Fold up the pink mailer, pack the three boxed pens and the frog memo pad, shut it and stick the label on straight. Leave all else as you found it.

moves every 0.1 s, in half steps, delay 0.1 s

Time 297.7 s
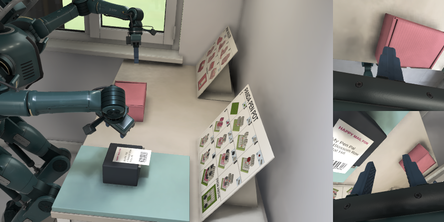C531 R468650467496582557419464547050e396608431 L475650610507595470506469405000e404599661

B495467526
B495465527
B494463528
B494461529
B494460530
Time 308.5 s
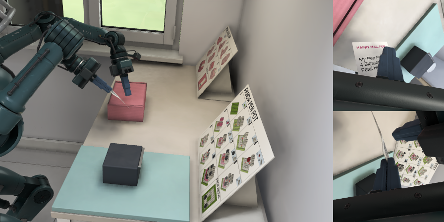C531 R457643524581558491557424531000e434575466 L473651532528587459541450424000e387601580

B503513490
B504516488
B505519486
B506522484
B507525482
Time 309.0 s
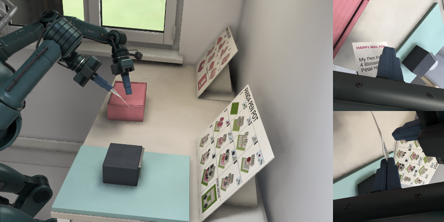C531 R457643527581558487559424529000e432575470 L474651535527587458538450422000e389601585

B507528480
B508530478
B508532476
B509534475
B509536474
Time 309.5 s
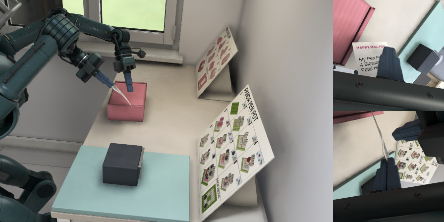C531 R458643534579558481561424524000e428575479 L475651540523587456532450419000e394601597

B510537472
B511539471
B511540471
B511540471
B511540470
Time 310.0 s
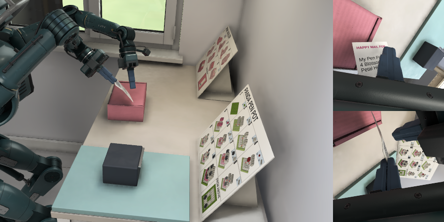C531 R459643543577558473563424518000e424575491 L477651548518587453524450417000e402601612

B511540470
B511541470
B511541470
B510540471
B510538472
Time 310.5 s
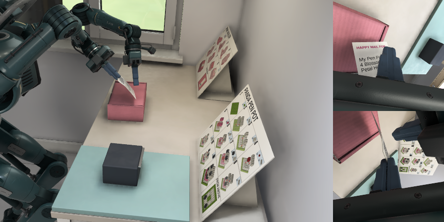C531 R462643552574558465565424511000e421575505 L480651555513587452514450415000e412601627

B510537473
B510536473
B509534474
B508532476
B508530478
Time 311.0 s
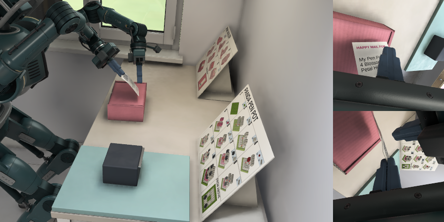C531 R465643560570558458565424505000e420575517 L483651561509587451506450414000e423601640

B507527480
B507525482
B506522484
B505519486
B504516488
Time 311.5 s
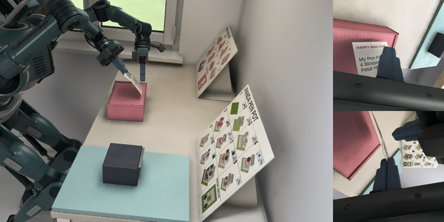C531 R468643566567558453565424500000e420575526 L486651565505586450500450413000e432601648

B503513490
B502510493
B501506496
hold
hold
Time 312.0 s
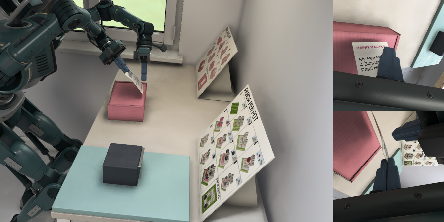C531 R469643568565558451565424498000e420575530 L487651567504586450498450413000e436601652

hold
hold
R492528498
R483558496500502500500
R468574499501502497500
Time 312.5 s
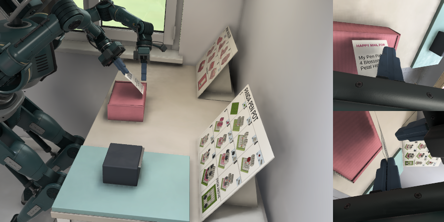C531 R468647567565558451565424498000e420576531 L487651567504587450498450413000e436601652

R461570501500502493500 L498506501
R461560501499500491500 L486536500500498500500
R472550501499500491500 L475570502500496500500
R484536501499500491500 L472580501
R488526500 L477570500
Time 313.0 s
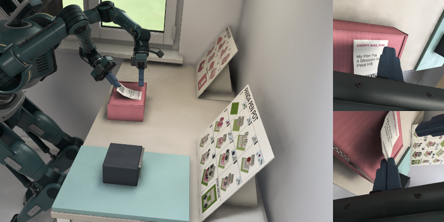C531 R460663568569553451560420498000e423583538 L483661567505587450499450413000e436603654

R493514500501500497500 L486558500
L493550500
L498528501
R501502502500500500516
R501502502
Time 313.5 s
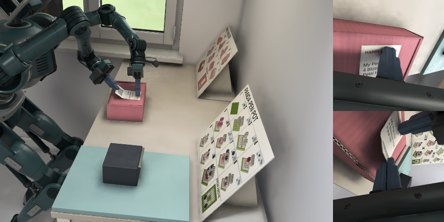C531 R458665567570552450558419498000e424584541 L481670567506586449499449414000e437607656

hold
hold
R498498501
R486492508
R470484512500500504500 L497518499
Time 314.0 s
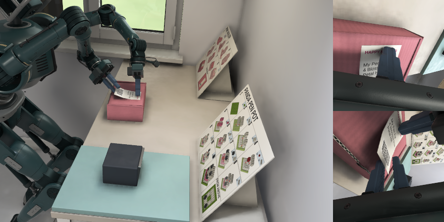C531 R458665568570552450558419498016e424584541 L481670567506586449499449414000e437607656

R462472493501500516500 L496500500
R466464460502498529540 L490482499
R483462423510490534540 L476484499
R498462400518482533540 L467496500
R505464388524478530540e458470293 L474518500
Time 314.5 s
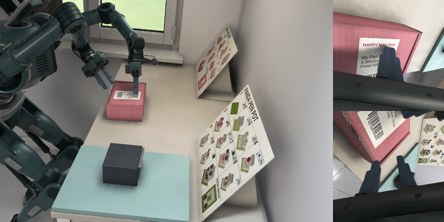C531 R450657559560567456574432497035e422578527 L477668567505586450499450413000e436605657

R508464389525480529540e433490294 L488530500
R506464390526482531540e419522298 L496526500
R507466387527484532540e411556308
R507466383529484531540e404578331 L496508500
R507464383530484533535e403588365 L491488501
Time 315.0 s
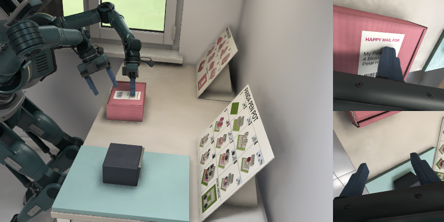C531 R451648530543589485590456498080e405580474 L475670567506586449499449414000e435605658

R505472410523488526500e432568418 L479482501
R501486457 L468490501
L471514502
R501500502498500501500 L484532501
L494528499
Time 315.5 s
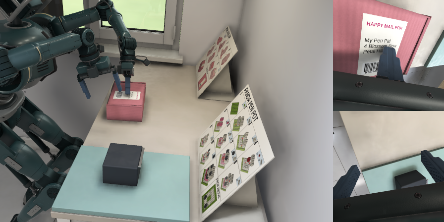C531 R452643516531595500595469499110e391593455 L469670567505586450499450413000e434603660

L497522499
L496508500
L493486500e495482496
L481482500e491478501
L467490500
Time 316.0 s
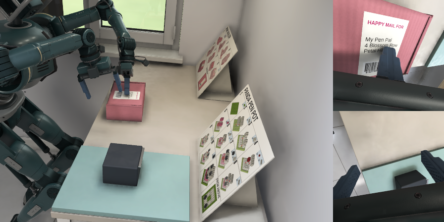C531 R452644516530595500595470499110e391593455 L468669567505586450499450413000e434602660

L468514501
R500500500 L483530499
L494530499
hold
L498508501
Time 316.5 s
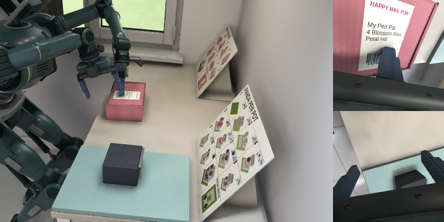C531 R452643516531595500595469499110e391593455 L463670567506586449499449414000e433600661

L496488500
L484482501
L468490501
L468514501
L483530499
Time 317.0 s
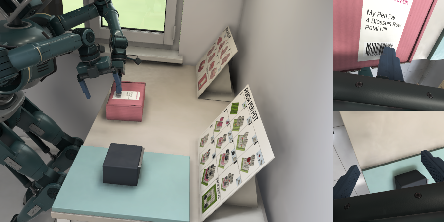C531 R452643516531595500595469499110e391593455 L459669567505586450499450413000e431598662

L496528498
L498520501501500502540
L498488501502500503540
L499436503504500502540
L499412532507500500540
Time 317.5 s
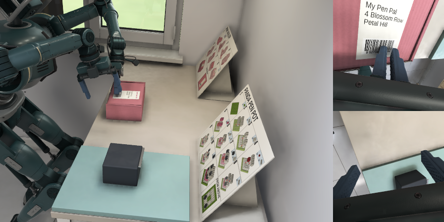C531 R452644516531595500595469499110e391593455 L458669567504587450499450413013e431598662

L494426577517500501540
L494456610524502504540
L494466619527502505540e452478556
L493468620528502504540e451478550
L493466620528502504540e451482547
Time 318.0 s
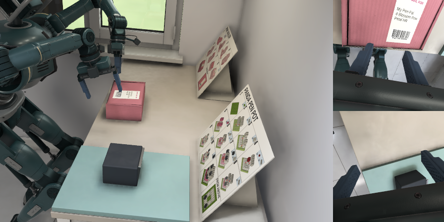C531 R452643516531595500595469499110e391593455 L457653590503594465499465406058e421591673

L493466620528500504540
L493466620528500504539
L493476591521502503500
L497488544
L500498512
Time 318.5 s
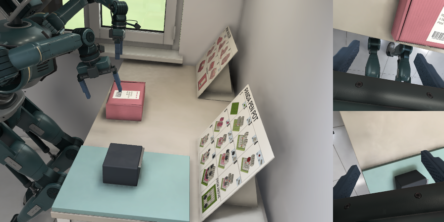C531 R452643516531595500595469499110e391593455 L455645617500599485499485401103e410588684

hold
hold
hold
hold
hold
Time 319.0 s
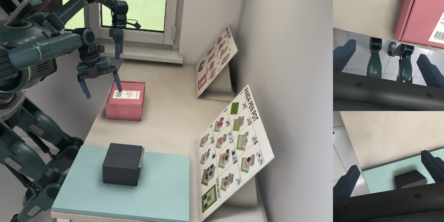C531 R452643516531595500595469499110e391593455 L455645617500599486499486401110e409588685

hold
hold
hold
hold
hold
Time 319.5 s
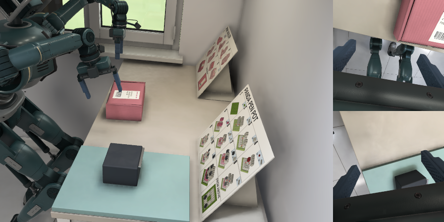C531 R452643516531595500595469499110e391593455 L455645617500599486499486401110e409588685

done
